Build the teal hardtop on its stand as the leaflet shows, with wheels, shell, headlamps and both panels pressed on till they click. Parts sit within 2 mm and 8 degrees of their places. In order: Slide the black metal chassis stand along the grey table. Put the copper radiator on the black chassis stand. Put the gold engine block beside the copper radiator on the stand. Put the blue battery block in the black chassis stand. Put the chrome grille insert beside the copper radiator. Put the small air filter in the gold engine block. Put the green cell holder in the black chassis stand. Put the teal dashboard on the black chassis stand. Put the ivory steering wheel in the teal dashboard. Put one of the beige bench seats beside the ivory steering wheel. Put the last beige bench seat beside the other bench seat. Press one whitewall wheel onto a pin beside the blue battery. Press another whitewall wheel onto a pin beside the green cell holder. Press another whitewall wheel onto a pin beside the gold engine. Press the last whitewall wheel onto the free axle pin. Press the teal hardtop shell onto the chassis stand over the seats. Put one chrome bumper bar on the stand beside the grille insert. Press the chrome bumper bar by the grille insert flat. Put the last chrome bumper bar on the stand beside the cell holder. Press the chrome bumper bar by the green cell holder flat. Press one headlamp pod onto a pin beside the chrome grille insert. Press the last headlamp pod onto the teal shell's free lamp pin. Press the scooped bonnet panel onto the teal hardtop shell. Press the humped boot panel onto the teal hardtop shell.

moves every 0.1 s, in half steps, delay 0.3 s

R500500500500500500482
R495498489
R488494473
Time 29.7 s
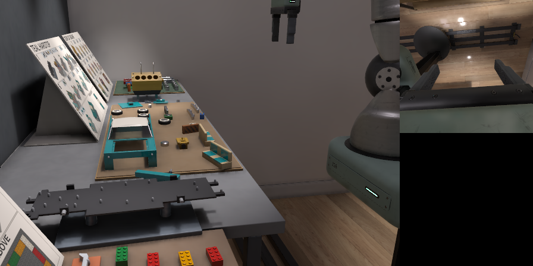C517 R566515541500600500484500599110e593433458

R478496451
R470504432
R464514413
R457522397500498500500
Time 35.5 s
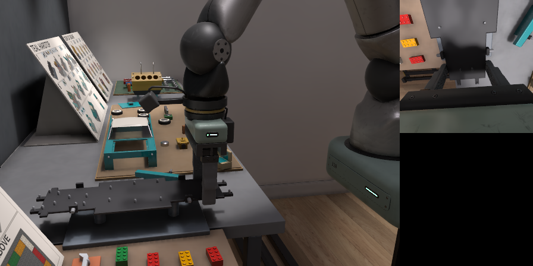C517 R504567389499600500484500599074e557445428

R548500505500512496500
R551500506500510496500
R551500506500512496500
R553500505500512496500
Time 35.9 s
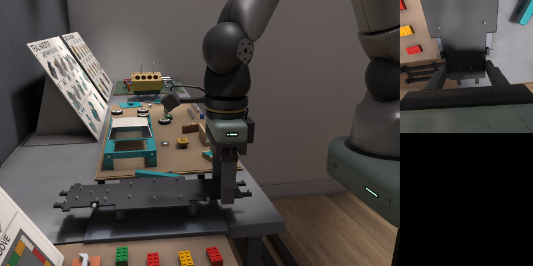C517 R512567390498600500490500600074e562442427

R553500505500512496500
R551500506501512497500
R546500506500514496500
R544500507500512496500
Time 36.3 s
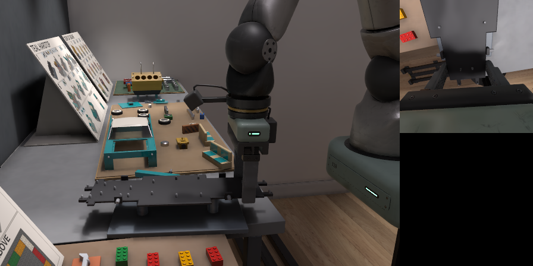C517 R521567390498600500496500600074e568439428

R540500506500512496500
R530500504501510497500
R526500504
R521500504501506497500
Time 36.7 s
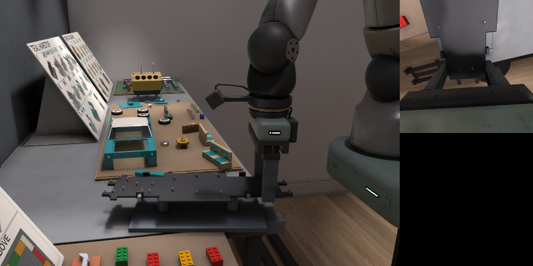C517 R529567391499600499503501600074e572437428

R514500502
R510500502
hold
R503500501501500497500
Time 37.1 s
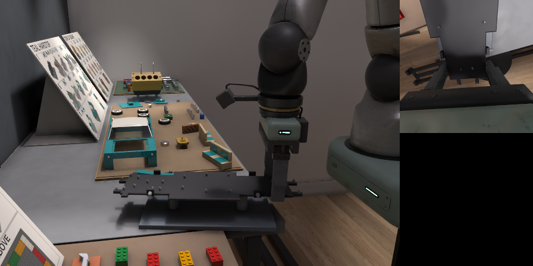C517 R532567391499600499505501600074e574437428

R500500500501498497500
R498500501
hold
hold
R498500501502498499512
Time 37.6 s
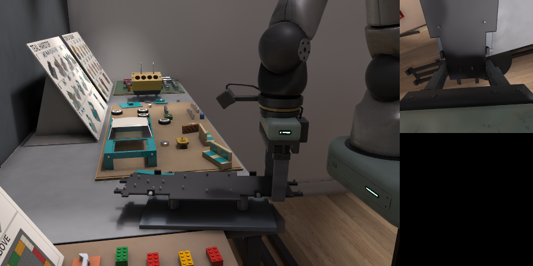C517 R532567391500600499505501600074e574437428

hold
hold
hold
R500488500
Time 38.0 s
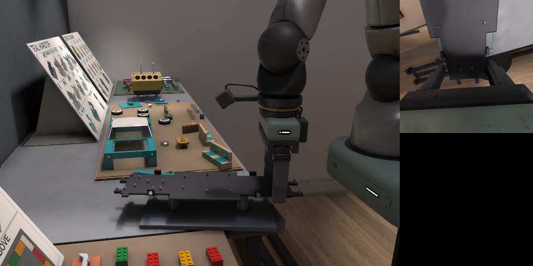C517 R532567391500600500504500600086e574437428

R500470500
R496460515500498500500
R484464544500494500500
R472474576500490500500
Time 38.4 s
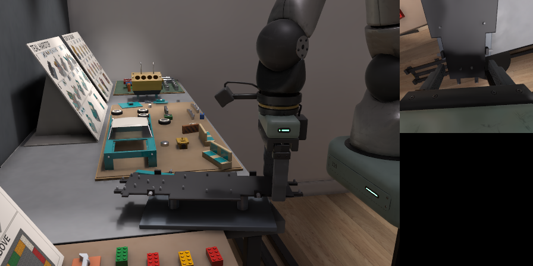C517 R532564391500600500504500600086e576436429

R464486603500486500500
R460496618500484500500
R459500621500484500500
R459502621502484499500
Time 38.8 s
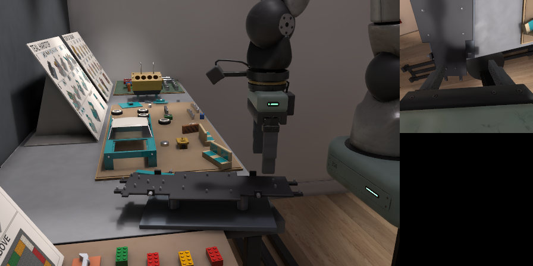C517 R526558407500600500496500600086e582434435

R457502621502484499500
R457502621501484502500
R458502619501484502500
R458502619502484499500
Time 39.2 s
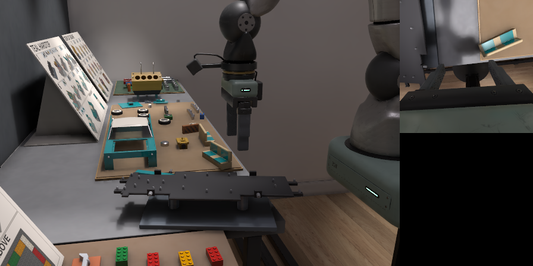C517 R516558437501600500483501598086e579434442

R457502621502484499500
R457502621501484502500
R457502621501484502500
R458502619500484500500
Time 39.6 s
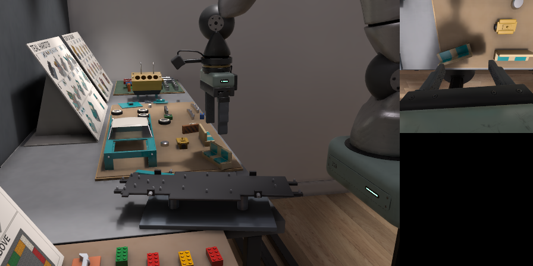C517 R508558461501600500472500596086e572437450

R459504616502484499500
R465508605503486501500
R470512585501488502500
R477516562501492502500
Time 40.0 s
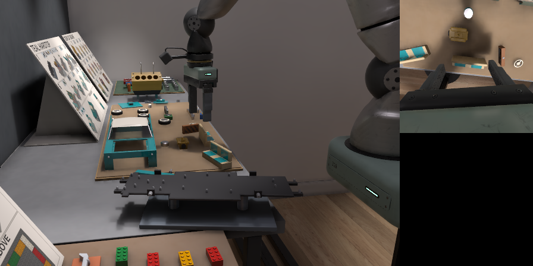C517 R499559487501600500460501592086e563442461

R486524537500496500500
R495520518500498500500
R496510506
hold
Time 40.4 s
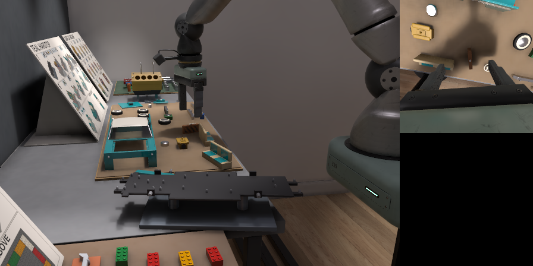C517 R494563502501600500454501589086e557448469

hold
hold
R502500499500500500460
R500500500500500500460
R500500500500500500460
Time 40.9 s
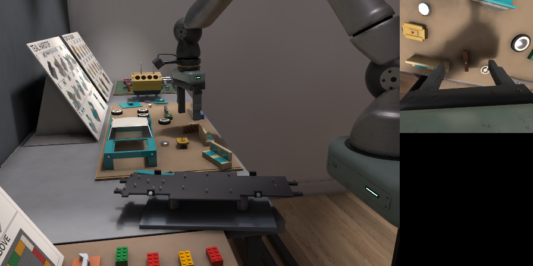C517 R494564503500600500454500589086e556449470

R500500500500500500471
hold
hold
R502506499
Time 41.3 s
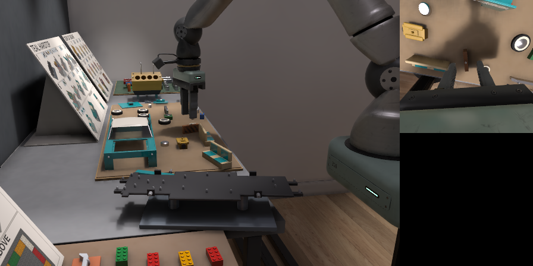C517 R494564503500600500454500589026e556449470

R506518499
R507526501
R503526501
R500524500
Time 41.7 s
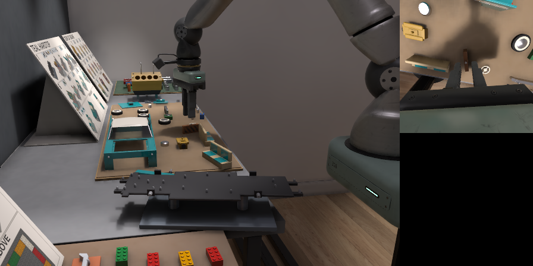C517 R494565503500600500454500589021e556449470

R500522500
R500520500
R500514500e498506510
R500508500
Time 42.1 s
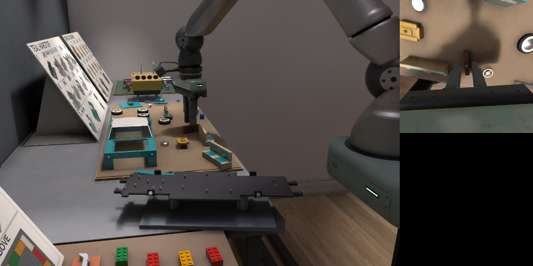C517 R495571503500600500454500589021e553451472

R501504502
hold
hold
R500500500500500500480
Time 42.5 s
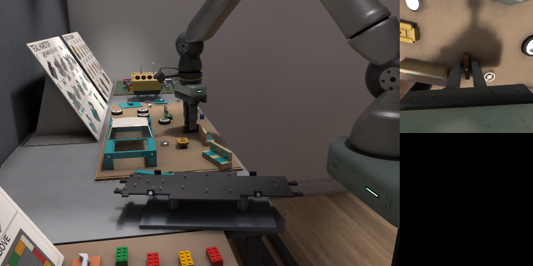C517 R495573503500600500454500589021e553452473

hold
hold
hold
R500496500
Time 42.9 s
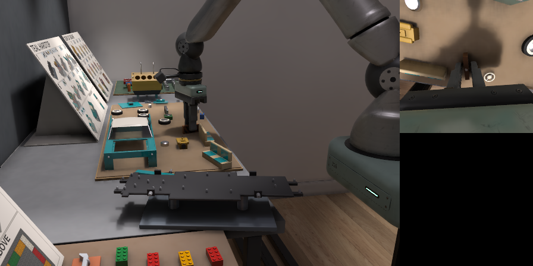C517 R495573503500600500454500589008e553452473

R499480498
R500460496500498500500
R497442484500492500500
R493432464500484500500
R486438429500476500500
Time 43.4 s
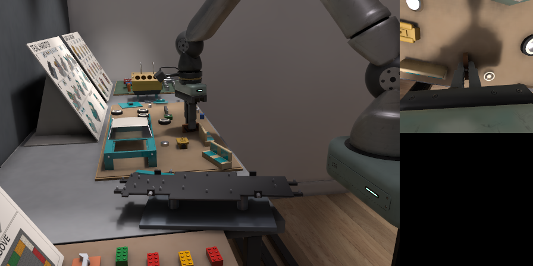C517 R495570503500600500454500589008e555450472

R483452401500470500500
R478470385500468500500
R477486379500466500500
R478496376500466500500
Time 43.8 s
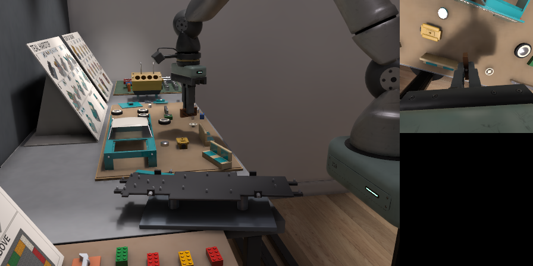C517 R493557491500600500441500581008e561444464

R476498375500468500500
R477498377500468500500
R477500377500468500500
R476498375500468500500
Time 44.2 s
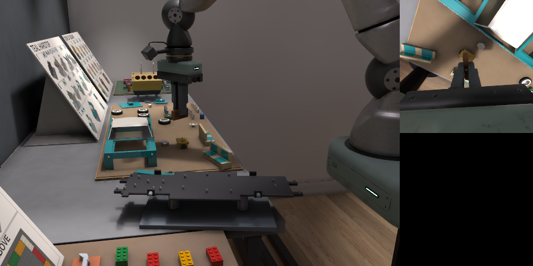C517 R488554464500600501423499563008e560443455

R476500375499468498500
R477500377498468501500
R477500377498466501500
R477500379500468500500
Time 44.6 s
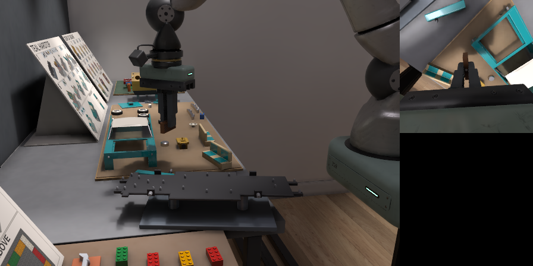C517 R482554436500600501409500542008e555445447

R480504384500470500500
R483506401498474501500
R486510423498480501500
R491518449500486500500
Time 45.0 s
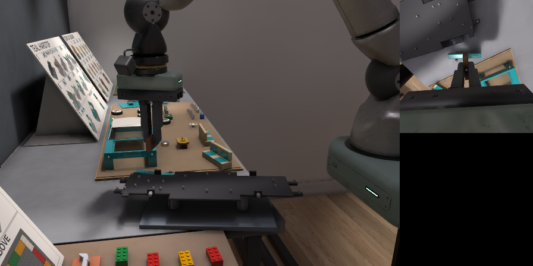C517 R477554409500600501402500519008e547450438

R494524472500492500500
R497516488
R499506498
hold
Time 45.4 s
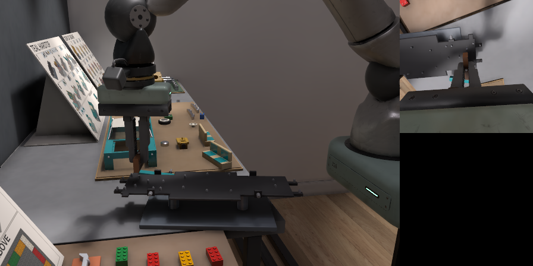C517 R474557394500600501400500504008e542455433

hold
R498504501
R499508503
R499510503
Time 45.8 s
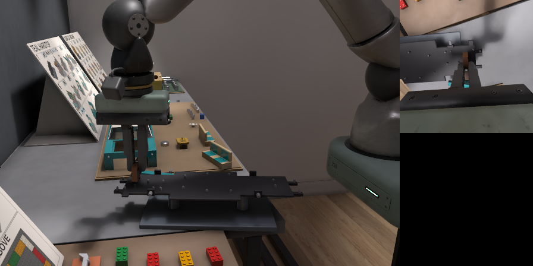C517 R474558393500600500400500504008e541455433

R500510500
R500510500
R500510500
R500508500
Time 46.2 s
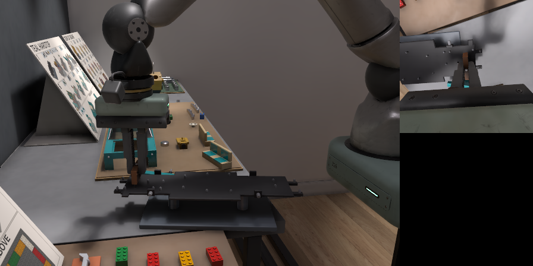C517 R474561394500600500400500504008e541456433

R500506500
hold
hold
R500504500500500500534
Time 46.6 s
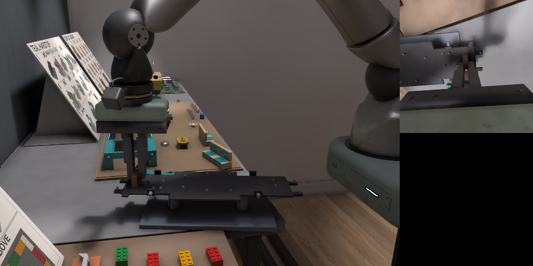C517 R474562394500600500400500504008e540456433

hold
hold
hold
R501488502
R500468504
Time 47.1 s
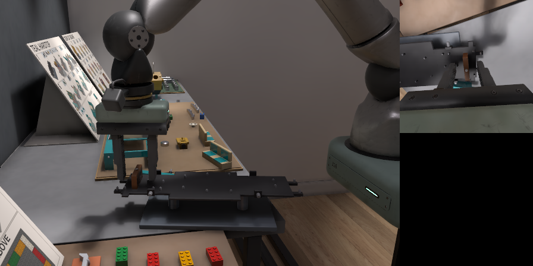C517 R474563394500600500400500504042e540456433

R503458523500498500500
R510462552500494500500
R518476586500492500500
R523494612500492500500
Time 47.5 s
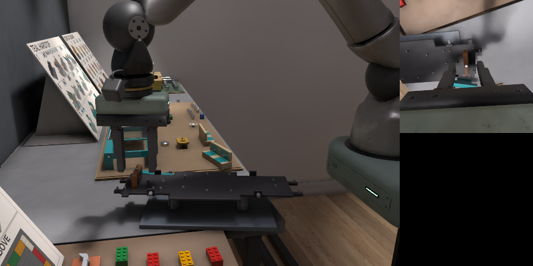C517 R474557396500600500400500503042e543454435

R524508625500490500500
R524516629500490500500
R526520628500490500500
R526520628502490499500
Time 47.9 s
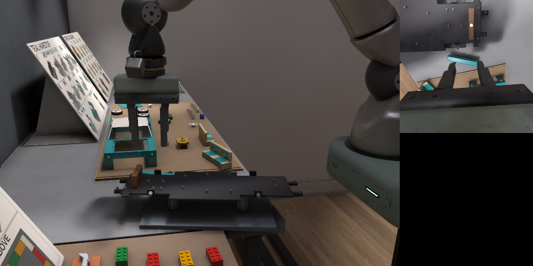C517 R479555419499600500400499497042e550447445

R526520628502490499500
R523522627500490500500
R522522615500492500500
R519522594500494500500
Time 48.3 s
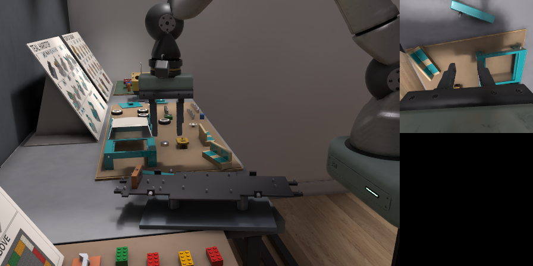C517 R484559447500600500401500489042e556445457

R514522571502494499500
R509524551502496499500
R506520528500498500500
R503508512
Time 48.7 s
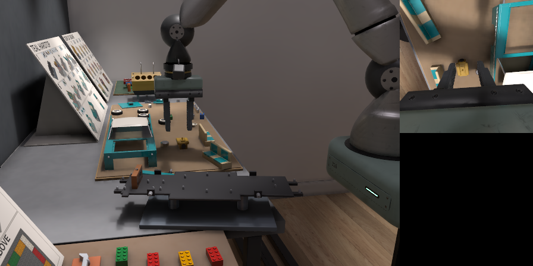C517 R489565470500600500401500483042e557446466

hold
hold
R500500500
R500508500
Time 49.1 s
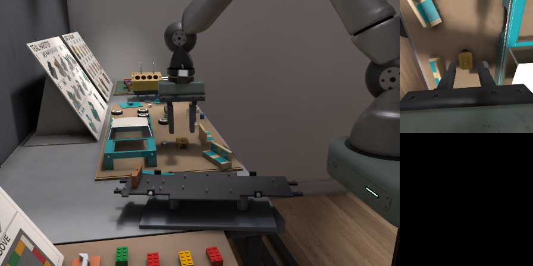C517 R489567473500600500402500482042e557447468

R502520499
R502526499
R502526499
R500522500
R500516500
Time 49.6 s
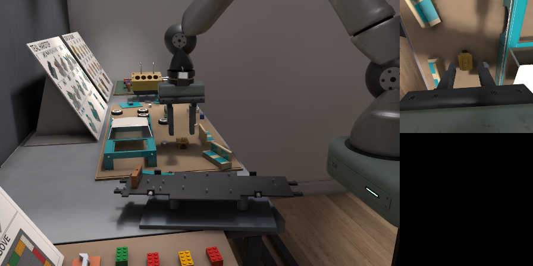C517 R490569473500600500402500482042e555449468

R500508500
hold
R500500500
hold
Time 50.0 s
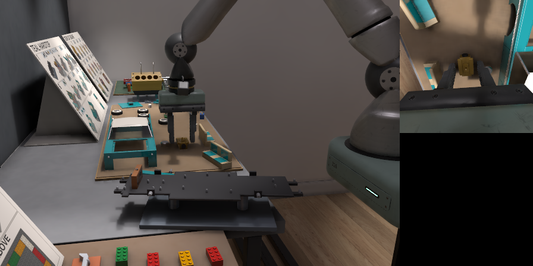C517 R490574473500600500402500482042e553450469

hold
R500500500500500500460
R500500500500500500460
R500500500500500500460
hold
R499490498500502500500
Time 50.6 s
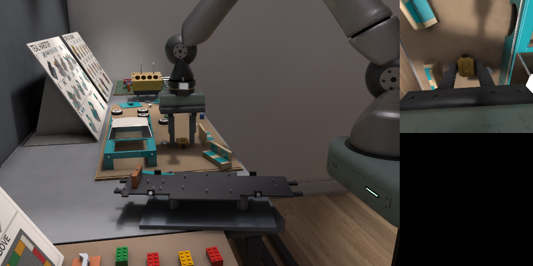C517 R490574472500600500402500482029e553450469

R499474494500506500500
R498462475500516500500
R495460450499534498500
R491462421499552498500
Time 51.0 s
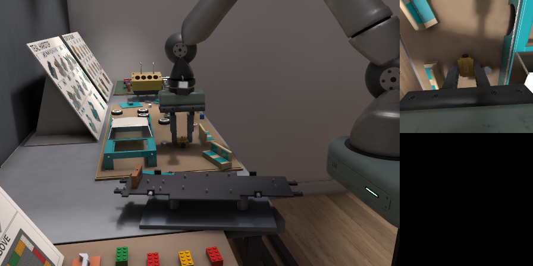C517 R490571472500600500401500484029e554449468

R491462399500566500500
R490462387500574500500
R488464383500576500500
R487466381500576500500
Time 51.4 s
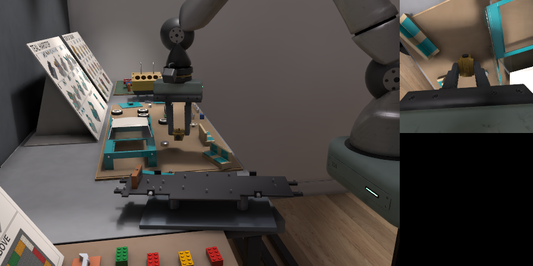C517 R488562456500600500402500522029e557445457

R489464380500576500500
R489466380500576500500
R489466380500578500500
R489472380500576500500
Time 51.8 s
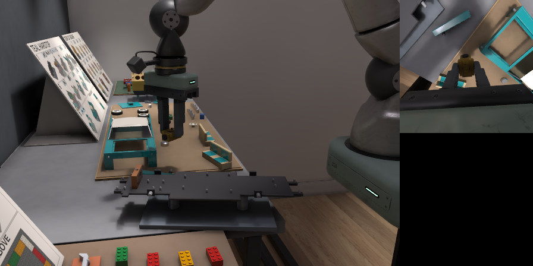C517 R485554429500600500430500572029e558443443

R488482383498574501500
R490504402498562501500
R493530433500544500500
R497546464500526500500
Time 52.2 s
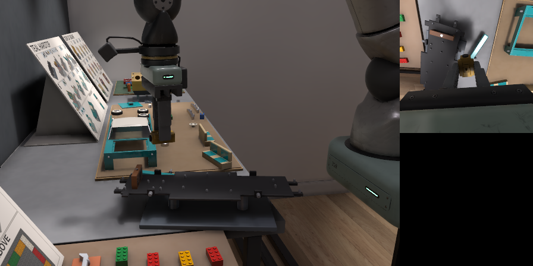C517 R482548400500600500487500599029e556445430

R499546487
R501532497498502501500
R500514500
hold
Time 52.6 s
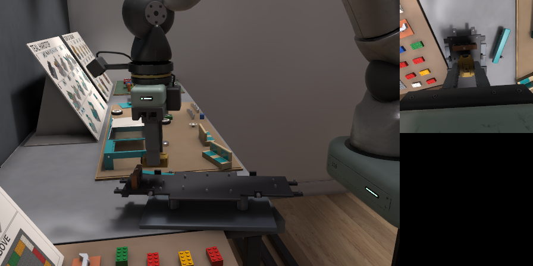C517 R482557393500600500504500600029e551449423

hold
R499506503
R499510503
R498512501
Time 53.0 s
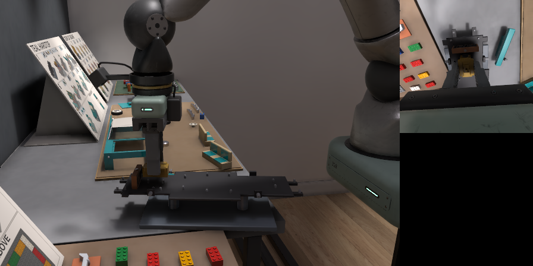C517 R482558393500600500504500600029e551449423

R500510500
R500510500
R500508500
R500508500
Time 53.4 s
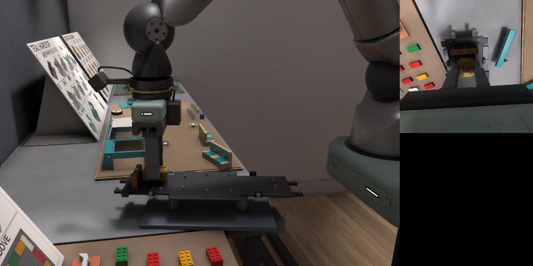C517 R481561393500600500504500600029e549450423

R500506500e495504504
R500504500e496502506
hold
hold
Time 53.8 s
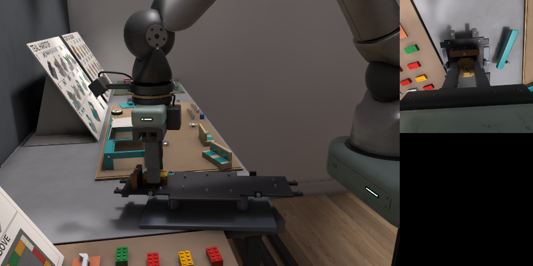C517 R481562393500600500504500600029e549451423

hold
R500502500500500500510
R500502500500500500506
hold
hold
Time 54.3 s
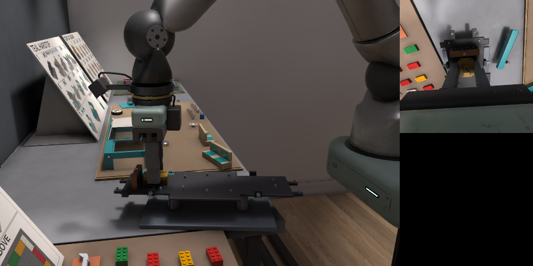C517 R481562393500600500504500600035e548451424

R500488500
R500470500
R503460516
R506464543
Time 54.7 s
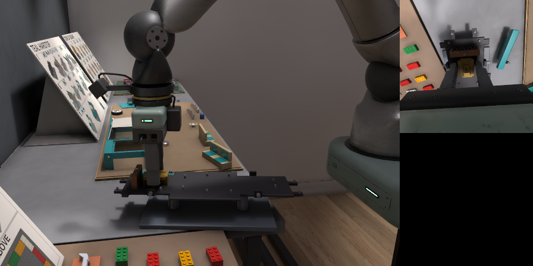C517 R481562393500600500504500600035e549451424

R509476575
R513488599
R516496615
R516500622
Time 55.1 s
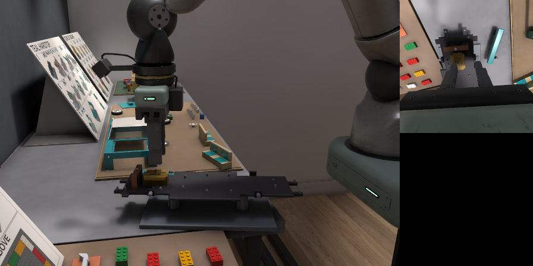C517 R483554402500600500504500600035e554446429

R516504622502502499500
R517504619
R516502622
R516504622500500500500
